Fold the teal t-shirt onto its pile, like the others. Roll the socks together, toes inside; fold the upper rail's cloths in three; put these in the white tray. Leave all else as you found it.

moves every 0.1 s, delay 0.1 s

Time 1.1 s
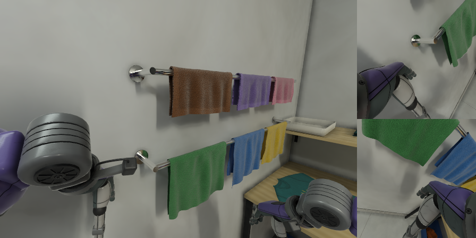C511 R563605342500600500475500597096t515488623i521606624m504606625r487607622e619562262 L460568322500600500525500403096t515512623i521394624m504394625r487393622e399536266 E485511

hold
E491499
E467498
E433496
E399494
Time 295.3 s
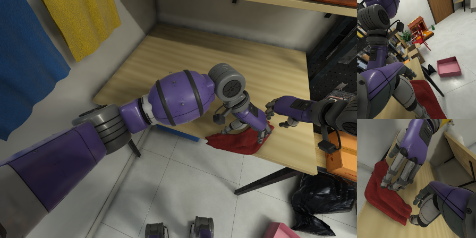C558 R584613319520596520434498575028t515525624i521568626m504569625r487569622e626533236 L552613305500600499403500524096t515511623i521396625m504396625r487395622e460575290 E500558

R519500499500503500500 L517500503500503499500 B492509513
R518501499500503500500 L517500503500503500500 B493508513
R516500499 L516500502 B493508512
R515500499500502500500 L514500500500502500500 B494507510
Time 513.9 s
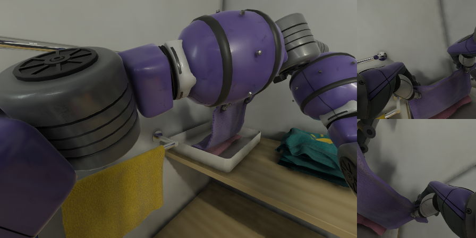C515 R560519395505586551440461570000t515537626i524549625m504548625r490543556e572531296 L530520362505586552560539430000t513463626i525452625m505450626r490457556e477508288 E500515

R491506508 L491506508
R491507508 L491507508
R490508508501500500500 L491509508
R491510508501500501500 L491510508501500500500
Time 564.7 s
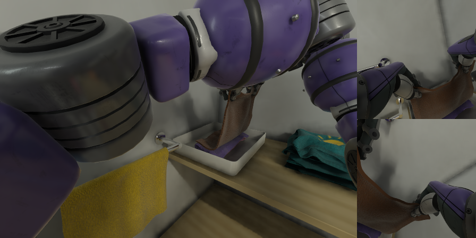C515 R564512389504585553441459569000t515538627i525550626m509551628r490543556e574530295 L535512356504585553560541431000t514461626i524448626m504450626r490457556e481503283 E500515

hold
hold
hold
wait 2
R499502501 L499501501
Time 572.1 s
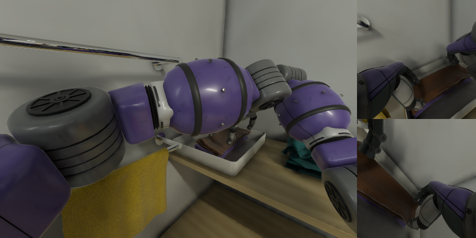C515 R560543393518591537436482575044t515517624i524576625m507576625r490540566e571543297 L531543359518591537564518425044t515483625i524424626m506424625r490460566e470517294 E500515

R504487496504500504500 L504488496503500504500
R504484497505500505500 L504484496505500505500
R503481498505500506500 L503481497506500506500
R502480498505500506500 L502480498506500507500
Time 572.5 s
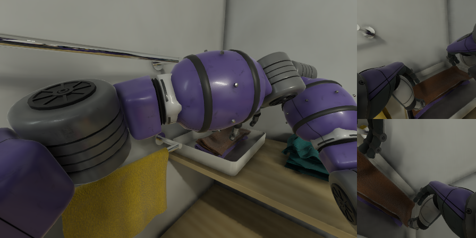C515 R562538391513590541437475574044t515517624i524576625m507576625r490540566e574543297 L533538358513590541563525426044t515483625i524424626m506424625r490460566e473514292 E500515

R501481499505500506500 L501481499505500506500
R501485499504500505500 L500485500504500505500
R500489500504500503500 L500490500503500503500
R500494500 L500495500
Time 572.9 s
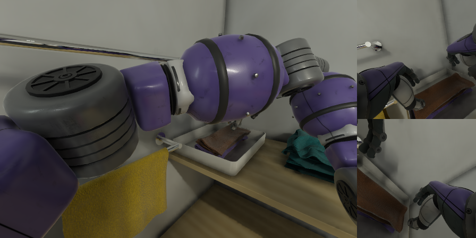C515 R562529391505588548440464572044t515517624i524576625m507576625r490540566e575542296 L533529358505587548560536429044t515483625i524424626m506424625r490460566e476510289 E500515

hold
hold
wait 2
B499500499
R500500500500500501500 B495499492
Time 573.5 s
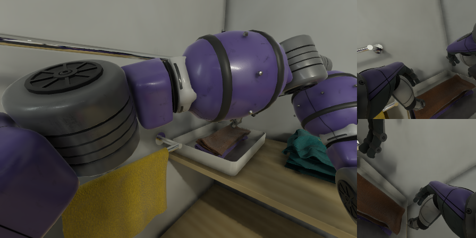C515 R562528391504587549440463571044t515517624i524576625m507576625r490540566e575542296 L533528358504587549560537429044t515483625i524424626m506424625r490460566e476510289 E500515

B486499480
B475498464
L502498495501500501500 B464497450
B456497438
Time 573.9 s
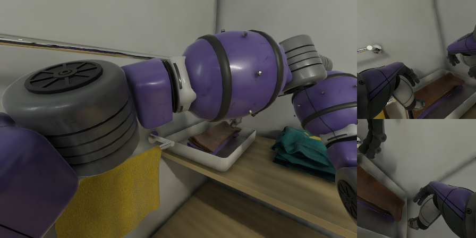C515 R562529391504587549441463571044t515517624i524576625m507576625r490540566e576542295 L533529358505587549560536429044t515483625i524424626m506424625r490460566e477510288 E500515

B451497431
B448497425
B447497424
R499500500 B448497425
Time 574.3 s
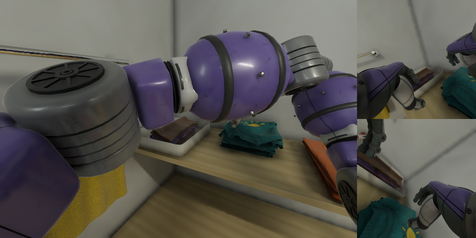C515 R562529391504587549441462571044t515517624i524576625m507576625r490540566e575542296 L533529358504587549560538429044t515483625i524424626m506424625r490460566e477510289 E500515

L499499499 B453497432
B459498441
B467498452
B476498466
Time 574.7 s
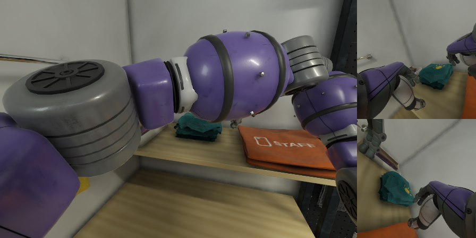C515 R562528391503587550441462571044t515517624i524576625m507576625r490540566e575543297 L533528358503587550560538429044t515483625i524424626m506424625r490460566e476510290 E500515

B487498481
hold
hold
hold
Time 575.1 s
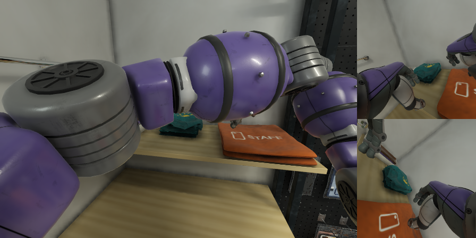C515 R562528391503587550441462571044t515517624i524576625m507576625r490540566e575543297 L533528358504587550560538429044t515483625i524424626m506424625r490460566e476510290 E500515

hold
hold
hold
hold
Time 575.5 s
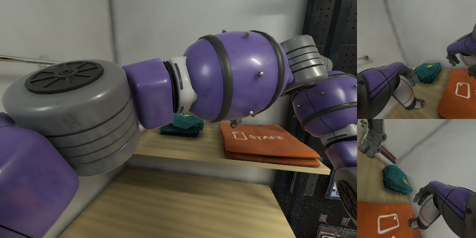C515 R562528391504587549441462571044t515517624i524576625m507576625r490540566e575542296 L533528358504587549560538429044t515483625i524424626m506424625r490460566e477510289 E500515

hold
R503503491499502501500
R507507480499504502500
R512512468498507504500
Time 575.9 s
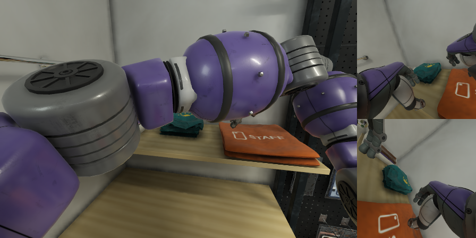C515 R563529389504587549442462572044t515517624i524576625m507576625r490540566e578547295 L533528358504587549560538429044t515483625i524424626m506424625r490460566e477510289 E500515

R514516460497508505500
R515517456497509505500
R516517455497509505500
R516517454497510505500
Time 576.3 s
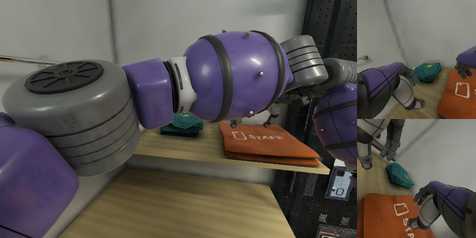C515 R568535375504589546452461579044t515517624i524576625m507576625r490540566e585558290 L533528358504587549560538429044t515483625i524424626m506424625r490460566e476510289 E500515

R516518455496510505500
R516519456496510505500
R515521458496509505500
R513527461496508505500
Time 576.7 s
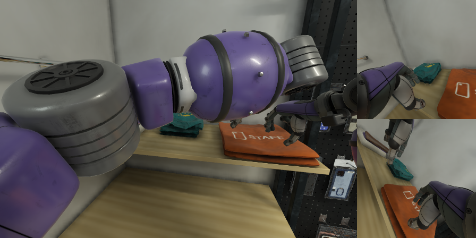C515 R574542356504590542466461586044t515517624i524576625m507576625r490540566e594570280 L533528358504587549560538429044t515483625i524424626m506424625r490460566e477510289 E500515

R510534465496507505500
R508540470496506504500e504535468
R507544475496505503500e499535467
R506545477496504503500e497535465
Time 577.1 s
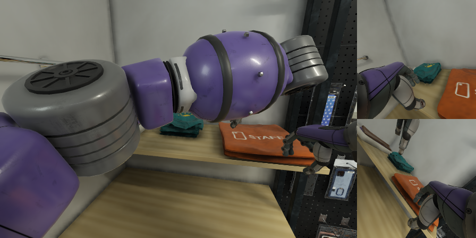C515 R579555341502592538478463590044t515517624i524576625m507576625r490540566e599583267 L533528358504587549560538429044t515483625i524424626m506424625r490460566e476510289 E500515

R505545477497504503500e495533463
R505545477497504503500e492533461
R506544477497505503500
R505545477497505504500
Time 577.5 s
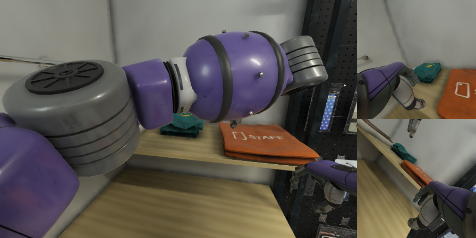C515 R581574331500594535485466593044t515517624i524576625m507576625r490540566e596598251 L533529358504587549560538429044t515483625i524424626m506424625r490460566e476510289 E500515

R504545476497504503500
R503544475497504502500
R502543473497503501500
R500542472498503500500e475517453
